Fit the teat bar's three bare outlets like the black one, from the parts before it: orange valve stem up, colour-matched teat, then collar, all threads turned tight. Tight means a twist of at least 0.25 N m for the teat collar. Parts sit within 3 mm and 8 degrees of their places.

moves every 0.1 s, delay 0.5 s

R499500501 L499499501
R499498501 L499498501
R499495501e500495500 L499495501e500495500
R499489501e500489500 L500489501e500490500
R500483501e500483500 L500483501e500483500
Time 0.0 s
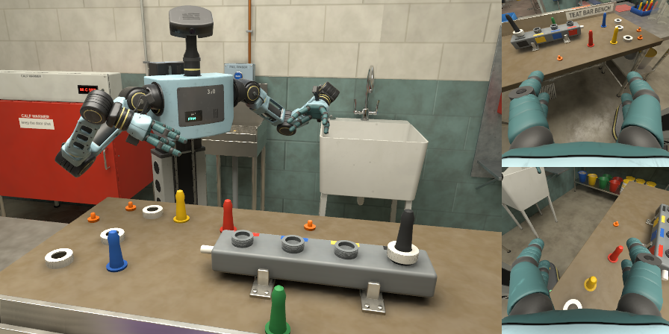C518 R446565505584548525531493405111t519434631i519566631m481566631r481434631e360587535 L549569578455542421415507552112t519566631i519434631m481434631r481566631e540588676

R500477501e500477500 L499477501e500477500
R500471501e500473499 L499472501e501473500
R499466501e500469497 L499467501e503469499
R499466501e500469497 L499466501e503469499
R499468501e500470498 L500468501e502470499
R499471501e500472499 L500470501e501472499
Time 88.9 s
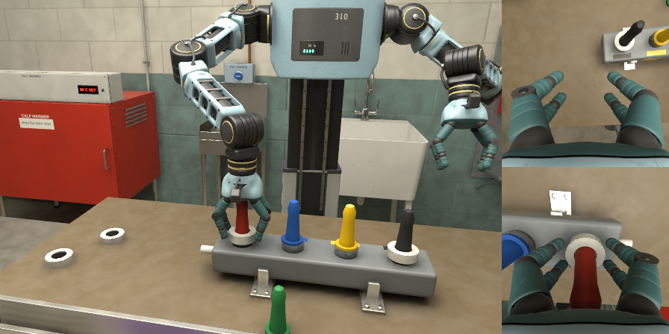C518 R495595432500600500400500502056t519464631i519536631m481536631r481464631e460511495 L610559439493590458404506529060t519538631i519462631m481462631r481538631e663526519

hold
hold
hold
hold
R500499501
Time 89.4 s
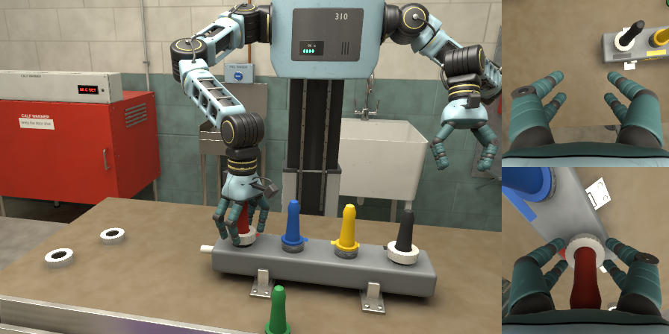C518 R495595432500600500432500427056t519464631i519536631m481536631r481464631e460510495 L610559439493590458404506529060t519538631i519462631m481462631r481538631e663526519

Rt500505500i500495500m500495500r500505500
hold
R500500501500511500500t500505500i500495500m500495500r500505500
R500500501500531500500t500505500i500495500m500495500r500505500
R500500501500551500500t500502500m500497500
R500500501500563500500t500510497i500484496m500484496r500516496
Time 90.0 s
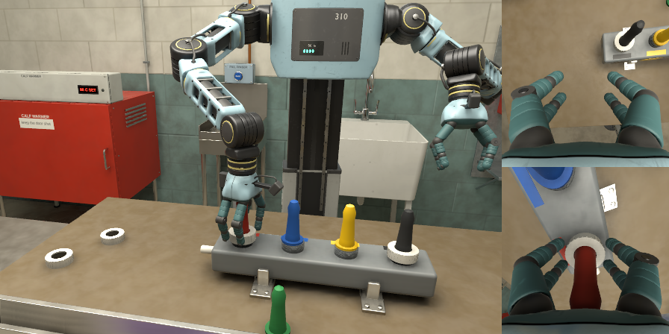C518 R495595432500600500452500413055t519464631i519536631m481536631r481464631e460510495 L610559439493590458404506529060t519538631i519462631m481462631r481538631e663526519

R499500501500568500500t500518495i500473491m500472491r500528491
R500500501499569500500t500519495i500472490m500471490r500529490
R500500501499569500500t499515496i500476492m500476492r500525492
R500500501499569500500t499512497i500480494m500480494r500521494e502501499
R500499501500569500500t499509498i500483495m500483495r500518495
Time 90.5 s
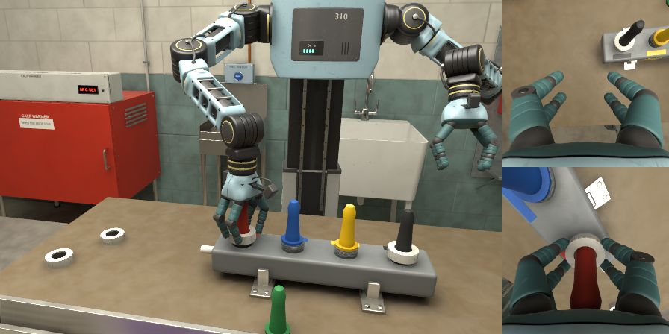C518 R495595432500600500425500434043t519470631i519530631m481530631r481470631e461510495 L610559439493590458404506529060t519538631i519462631m481462631r481538631e663526519

R500499501500570500500t499508498i500485496m500485496r500515496
R500500501500570500500t500507499i500487497m500486497r500514497
R500500501499570500500m500487497
R500500501499569500500
R500500501500569500500r500513497
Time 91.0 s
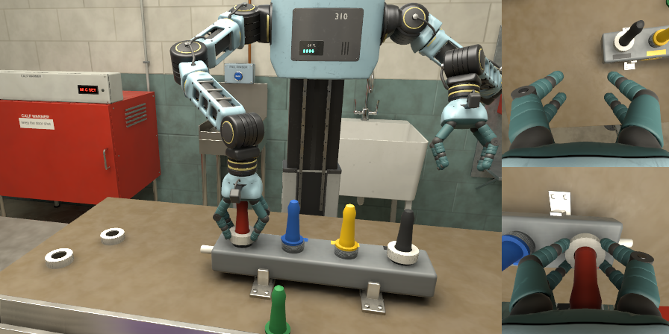C518 R495595433500600500403500523039t519472630i519528631m481528631r481472631e460512495 L610559439493590458404506529060t519538631i519462631m481462631r481538631e663526519

R500500501500569500500
R500500501500569500500t499507499i500488497m500488497
R500500501500569500500t499506499r500512497
R500500501500570500500
R500500501500570500500
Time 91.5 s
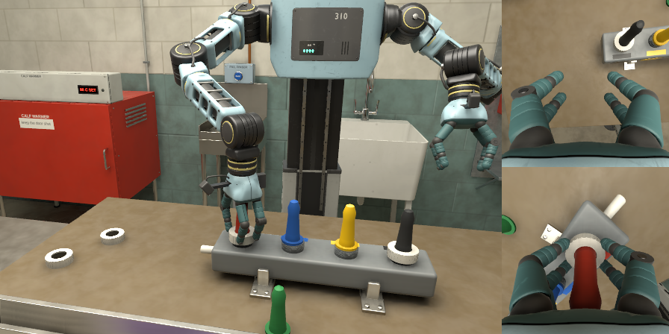C518 R495595433500600500462500593040t519472630i519528631m481529631r481471631e461513496 L610559439493590458404506529060t519538631i519462631m481462631r481538631e663526519

R500500501500570500500
R500500501499569500500
R500500501499569500500
R500500501500569500500
R500500501500569500500
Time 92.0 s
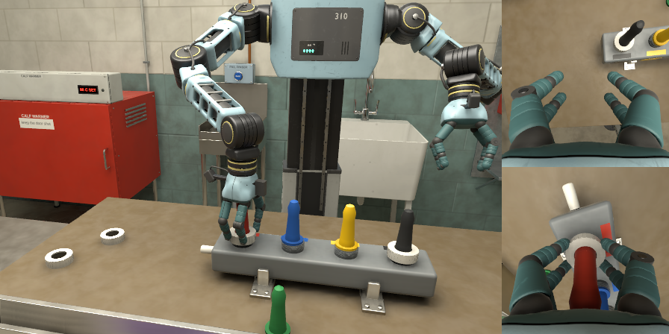C518 R495596433500600500554500584040t519472631i519528631m481529631r481471631e461515497 L610559439493590458404506529060t519538631i519462631m481462631r481538631e663526519

R500500501500570500500
R499500501499570500500
R499500501499558500500
R499500501500538500500
hold
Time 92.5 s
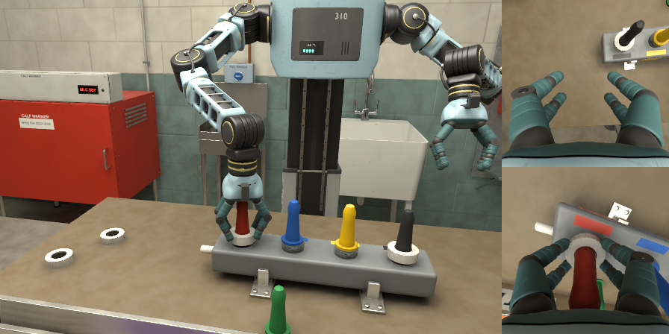C518 R495596433500600500600500504040t519472631i519528631m481529631r481471631e461517498 L610559439493590458404506529060t519538631i519462631m481462631r481538631e663526519

hold
hold
hold
R499499501499498500500t500505499i500491498m500491498r500509498
R499499501499497500500t500502500i500497500m500497500r500503500
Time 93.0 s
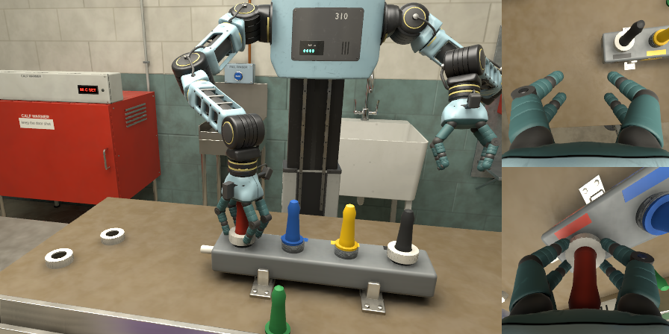C518 R495596433500600500574500433040t519472631i519528631m481529631r481471631e462519499 L611559439493590458404506529060t519538631i519462631m481462631r481538631e663526519

R499499501500495500500t500499500i500501500m500501500r500499500
R499500501500491500500t500497500i500503500m500503500r500497500
R500500501500475500500t500495500i500505500m500505500r500495500
R500500501500457500500t500493500i500506500m500507500r500494500
R500500501500442500500m500505500
R500500501500436500500t499497500m500502500
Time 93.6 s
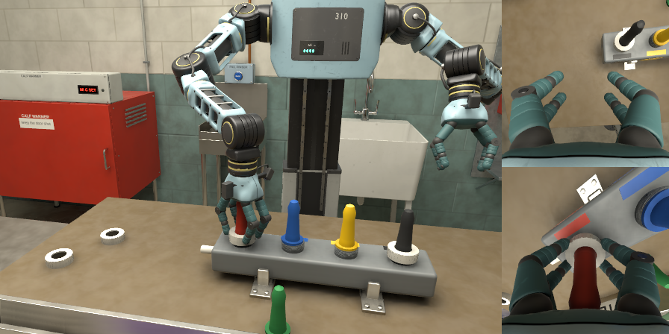C518 R495596433500600500573500431041t519471631i519529631m481529631r481471631e462519499 L611559439493590458404506529060t519538631i519462631m481462631r481538631e663526519

R500500501500433500500i500501500r500499500
R500500501500433500500
R499500501500433500500
R499500502500433500500
R499500502500432500500
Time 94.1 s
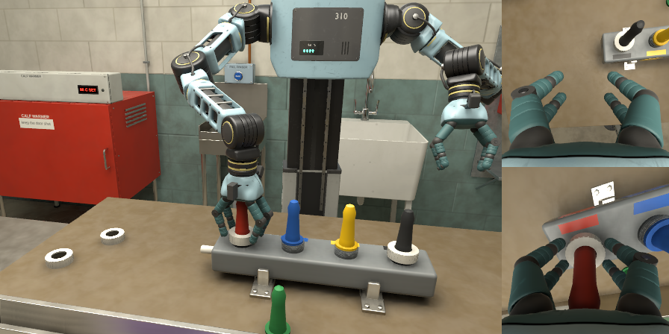C518 R495596432500600500593500464054t519464631i519535631m481536631r481465631e461518498 L610559439493590458404506529060t519538631i519462631m481462631r481538631e663526519

R499500501500432500500
R500500501500432500500
R500500501500433501500
R500499501500433501500
R499499501500433501500
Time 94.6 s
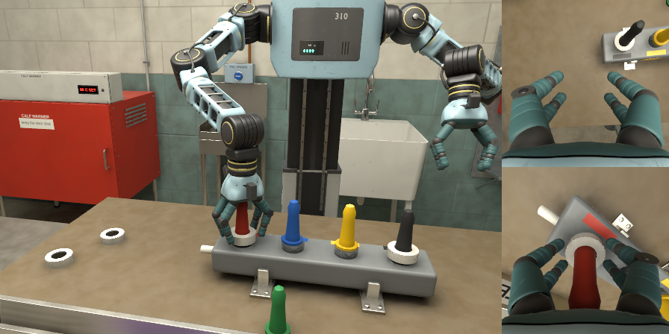C518 R495596432500600500590500545056t518463631i519536631m481536631r481464631e461516497 L610559439493590458404506529060t519538631i519462631m481462631r481538631e663526519

R500500501500432500500
R500500501500432500500
R500500501500432500500
R499500501500433500500
R499500501500433500500
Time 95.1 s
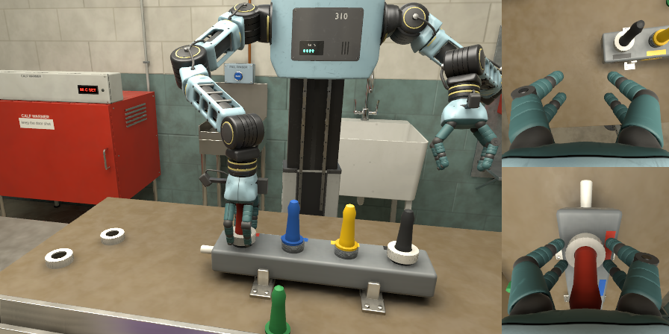C518 R495596433500600500508500600056t518463631i519536631m481536631r481464631e461514497 L610559439493590458404506529060t519538631i519462631m481462631r481538631e663526519

R499500501500436500500
R499500502500453500500
R500500502500473500500
hold
hold
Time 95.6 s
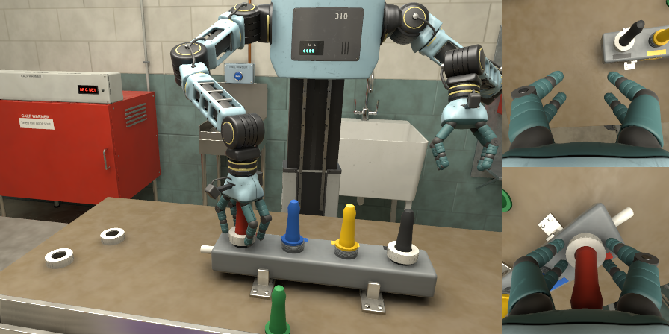C518 R495596432500600500425500566056t518463631i519536631m481536631r481464631e461513496 L610559439493590458404506529060t519538631i519462631m481462631r481538631e663526519

hold
hold
Rt500510500i500495500m500495500r500505500
R499499501500504500500
R499499501500521500500t500505500i500495500m500495500r500505500
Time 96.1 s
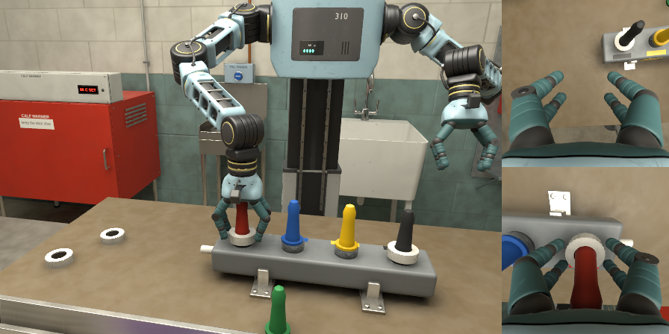C518 R495596433500600500401500512056t518463631i519536631m481536631r481464631e461512496 L610559439493590458404506529060t519538631i519462631m481462631r481538631e663526519

R499500501500541500500t500499500i500495500m500495500r500505500
R499500501500556500500i500495500m500495500r500505500e502500499
R499500501500564500500t500501500i500498500m500499500r500502500
R500500501500566500500t500510498i500487497m500487497r500513497
R500500501500567500500t500519495i500474491m500474492r500527491
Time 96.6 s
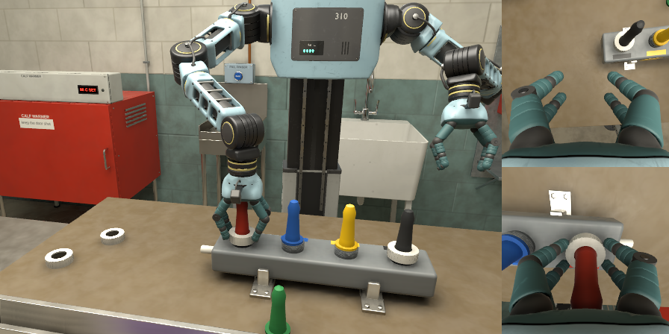C518 R495596433500600500401500514046t518470631i519532631m481532631r481468631e461512496 L610559439493590458404506529060t519538631i519462631m481462631r481538631e663526519

R500500501500568500500t500524492i500465485m500464486r500536485
R500500501500568500500t500521493i500467487m500467487r500533487
R500500501500568500500t500518494i500471489m500471489r500529489
R500500501500567500500t500516495i500473490m500473490r500527490
R500499501500567500500t500515496i500474491m500475491r500525491
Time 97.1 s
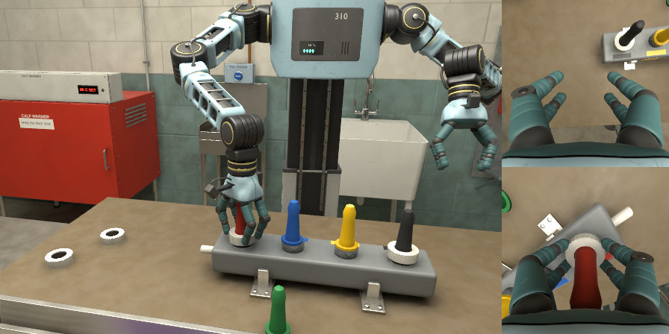C518 R495596432500600500432500573042t518470631i519529631m481530631r481470631e461512496 L610559439493590458404506529060t519538631i519462631m481462631r481538631e663526519

R500499501499567500500t500514496i500475492m500476492r500524492
R500499501499567500500i500476492
R500499501500566500500t499514497m500477493
R500499501500559500500t499513497i500477493
R500499501500551500500r500523493
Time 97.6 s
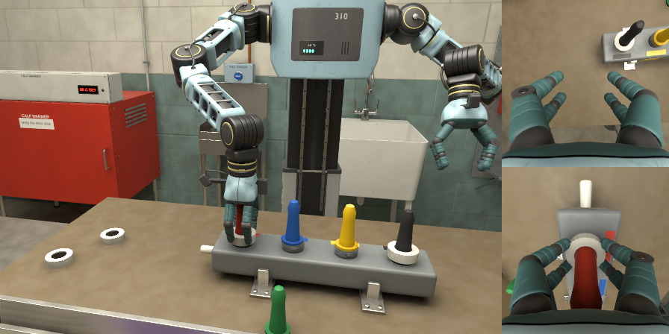C518 R495596432500600500527500596039t519473630i519528631m481528631r481472631e461514496 L610559439493590458404506529060t519538631i519462631m481462631r481538631e663526519

R500499501500545500500
R500499501500542500500
R500499501500541500500
R500499501500538500500
R500499501500528500500
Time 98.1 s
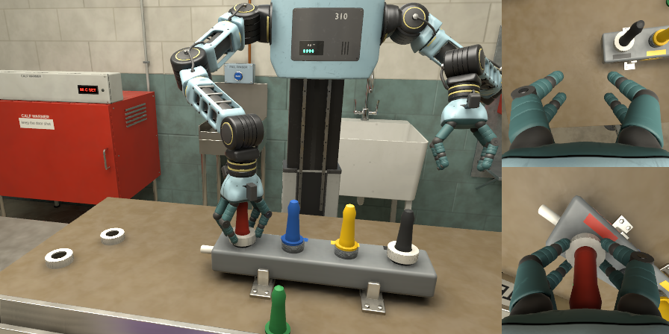C518 R495596433500600500592500540039t519473630i519528631m481528631r481472631e461516497 L610559439493590458404506529060t519538631i519462631m481462631r481538631e663526519

hold
hold
hold
hold
hold
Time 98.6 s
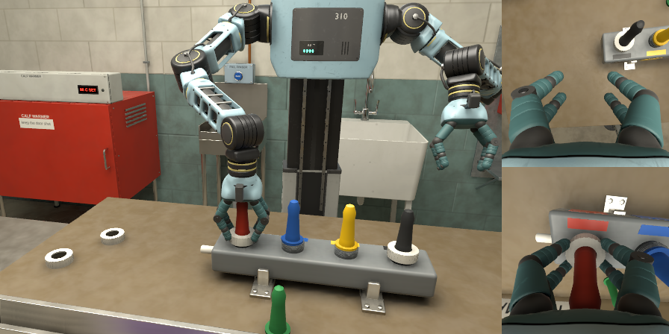C518 R495596433500600500599500486039t518472630i519528631m481528631r481472631e461517498 L610559439493590458404506529060t519538631i519462631m481462631r481538631e663526519

Rt500507498i500488497m500488497r500512497
R499498501t500499500i500499500m500501500r500501500
R499497501t500498500i500502500m500502500r500498500
R499495501t500496500i500504500m500504500r500496500
R500484501t500491500i500510500m500509500r500490500
R500471501i500510500r500490500
R500451501i500507500m500506500r500493500
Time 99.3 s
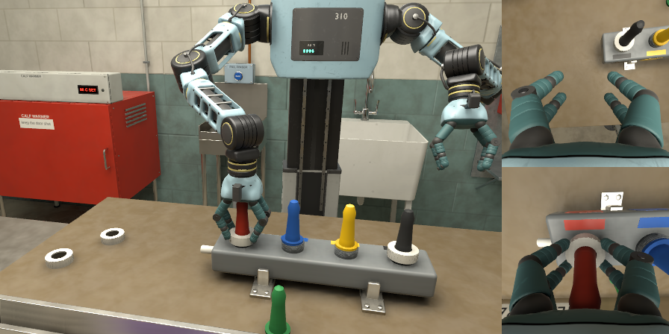C518 R495596433500600500598500478040t518471630i519528631m481529631r481472631e461517498 L610559439493590458404506529060t519538631i519462631m481462631r481538631e663526519

R499436502499501500500r500497500
R498430507494501500500
R495433516489500500500
R488445533482500500500e450476539
R481458550476500500500
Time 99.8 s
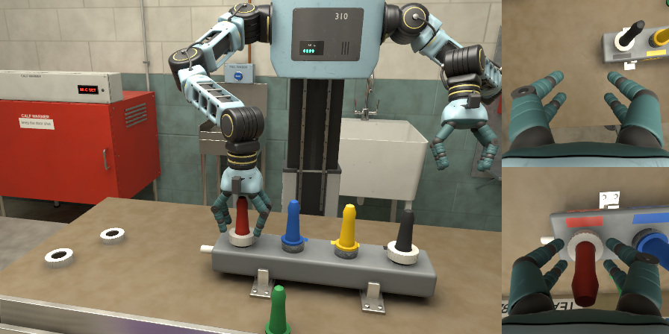C518 R495590432500600500597500476059t518462631i519538631m481538631r481462631e460516498 L610559439493590458404506529060t519538631i519462631m481462631r481538631e663526519

R475472565474500500500
R473483571476499499500
R476490564482499499500
R482495551488499499500
R490497531
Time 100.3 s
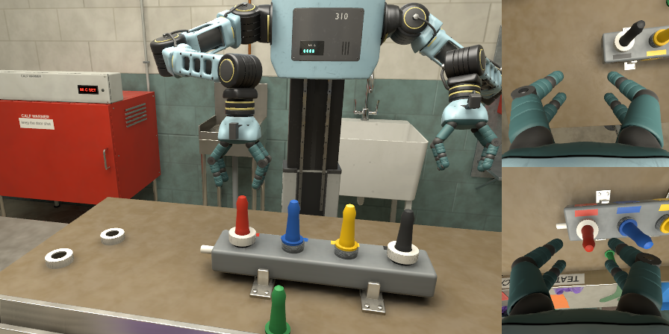C518 R492566437500599486597497476062t518461631i519539631m481539631r481461631e448507504 L611559439493590458404506529060t519538631i519462631m481462631r481538631e663526519

R496499516
hold
R500500502500500500500
R500500502
hold
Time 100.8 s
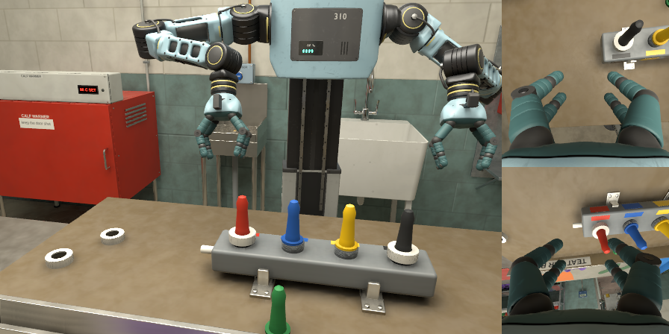C518 R482559460501591458597489478062t518461631i519539631m481539631r481461631e428498533 L610559439493590458404506529060t519538631i519462631m481462631r481538631e663526519

hold
B503497504
B511489516
B522478532
B532469547
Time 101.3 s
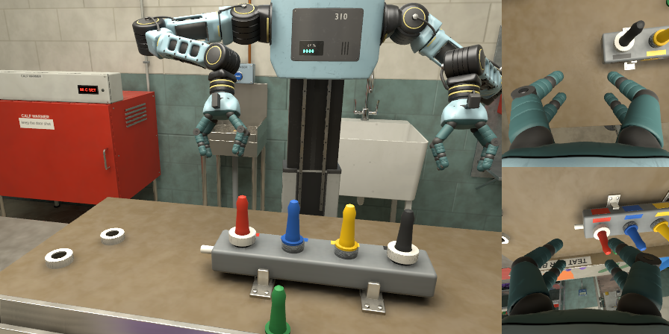C518 R482559462501591458597489478062t518461631i519539631m481539631r481461631e427495538 L610559439493590458404506529060t519538631i519462631m481462631r481538631e663526519

B539463556
B542461558
B539463554
B531470545
B521480531
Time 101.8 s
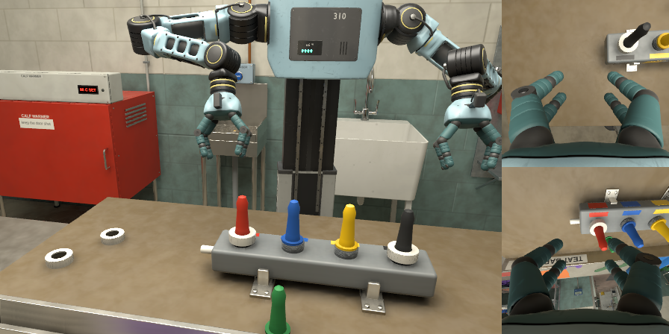C518 R483558454503590457598489485062t518461631i519539631m481539631r481461631e424495528 L613559439495590457403506523060t519538631i519462631m481462631r481538631e660526520

hold
hold
hold
hold
hold
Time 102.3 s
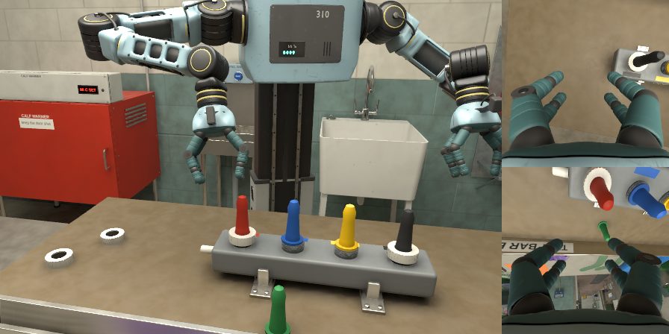C518 R484560421512591460599488503062t518461631i519539631m481539631r481461631e414495485 L615559430504591458400507504060t519538631i519462631m481462631r481538631e648526522

hold
hold
hold
hold
R492504508500496503500
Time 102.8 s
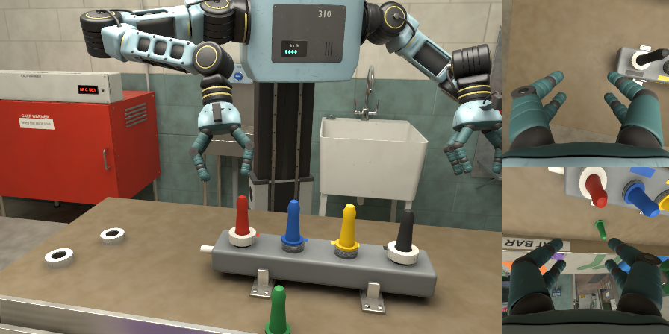C518 R486559422512590459599489504062t518461631i519539631m481539631r481461631e413495480 L617559433504590457400506503060t519538631i519462631m481462631r481538631e647526522

R481511511500490506500
R467521517500481513500
R457527523500473519500
R450531529501466525500
R448533532502460530500
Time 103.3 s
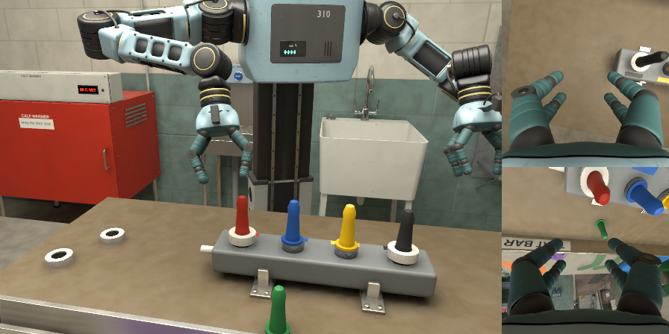C518 R486559421512591459599489504062t518461631i519539631m481539631r481461631e413495480 L616559431504590458400506503060t519538631i519462631m481462631r481538631e647526522

R448533533504456532500
R449532533506453532500
R450531533509451530500
R451531533512450527500
R450531533514449522500
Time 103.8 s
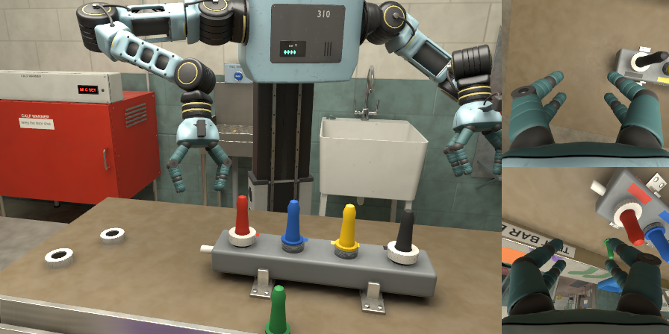C518 R473567427506592461595507530062t518461631i519539631m481539631r481461631e410491488 L616559431504590458400506503060t519538631i519462631m481462631r481538631e646526522

R450530533517448518500
R449530534518447513500
R450530534519447508500
R449531534519448503500
R447530534518450500500
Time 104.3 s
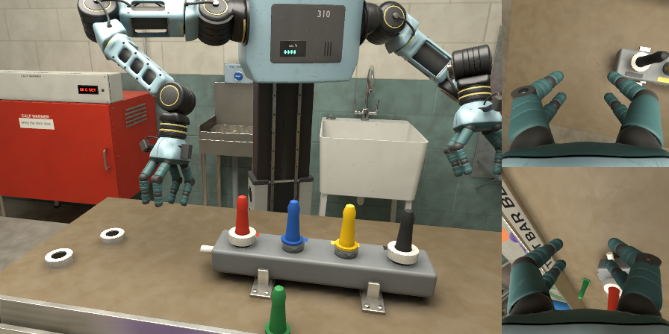C518 R450582441489594468542534584062t518461631i519539631m481539631r481461631e408485496 L616559431504590458400506503060t519538631i519462631m481462631r481538631e646526522

R447530534516453498500
R449529533513457497500
R456525528509466498500
R466520523506475499500
R479512515
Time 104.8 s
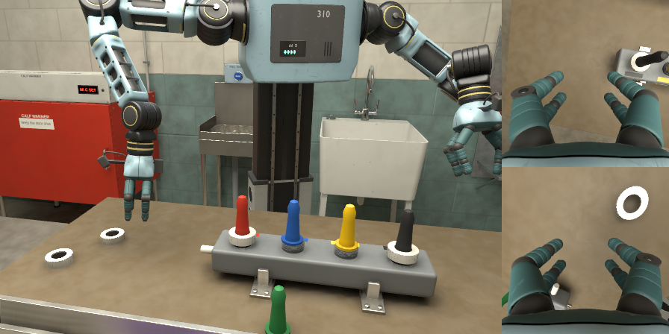C518 R430595454493599485470512595062t518461631i519539631m481539631r481461631e407479500 L616559431504590458400506503060t519538631i519462631m481462631r481538631e646526522

R489505508502493500500
hold
R500499501500499500500
R501499501
hold
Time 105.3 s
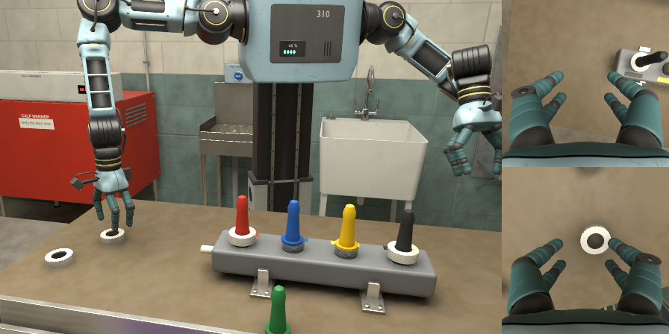C518 R412605465500600499428501570062t518461631i519539631m481539631r481461631e408480497 L616559431504590458400506503060t519538631i519462631m481462631r481538631e646526522

hold
R499509504
R497519506
R497528506
R498529504
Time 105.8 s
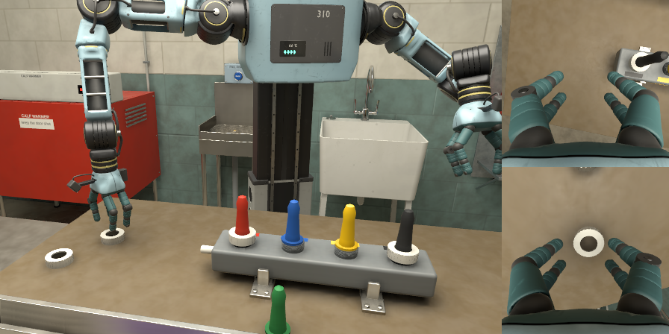C518 R410606466500600500426500567062t518461631i519539631m481539631r481461631e408481497 L616559431504590458400506503060t519538631i519462631m481462631r481538631e646526522

R499521502
R500511501
hold
hold
R501500501
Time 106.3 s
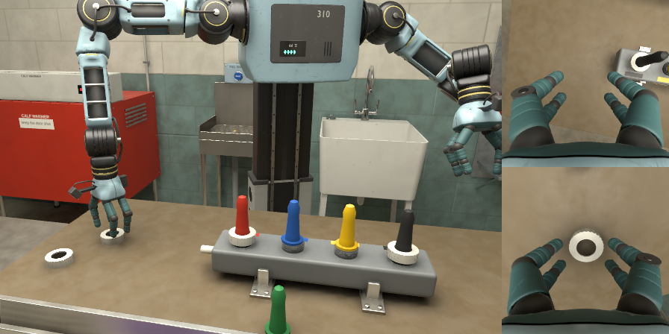C518 R410612468500600500426500567062t518461631i519539631m481539631r481461631e408485496 L616559431504590458400506503060t519538631i519462631m481462631r481538631e646526522

hold
Rt500511501i500488500m500489500r500512500
Rt500507500i500491499m500491499r500509499
Rt500504500i500496500m500496500r500503500
Rt500504500i500495500m500495500r500505500
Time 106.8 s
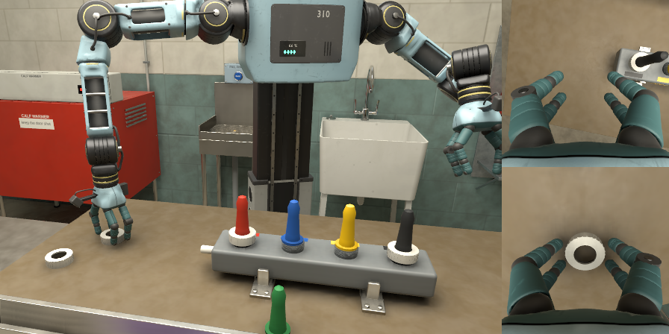C518 R409616468500600500426500567062t518461631i519539631m481539631r481461631e408489494 L616559431504590458400506503060t519538631i519462631m481462631r481538631e646526522

Rt500508499i500489499m500489499r500511499
Rt500517496i500475493m500476493r500525493
Rt500522492i500467487m500467487r500533487
Rt500518494i500472490m500473490r500528490
R501494501500498500500t500514496i500477493m500478493r500522493
R502484501500496500500t500511498i500480495m500481495r500519495
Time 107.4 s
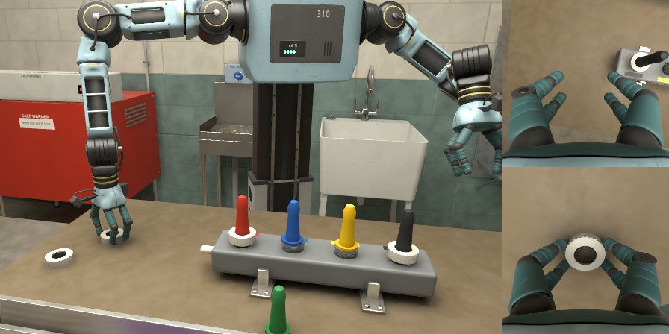C518 R409617468500600500426500567046t518469631i519532631m481531631r481468631e408490494 L616559431504590458400506503060t519538631i519462631m481462631r481538631e646526522

R507470498500490500500t500510498i500482495m500483495r500517495
R517458495500481500500t499509498i500484496m500484496r500515496e499468513
R531451491500472500500i500485496m500485496e500466515
R544449488500465500500t499508499m500486497r500514497
R555451484500460500500
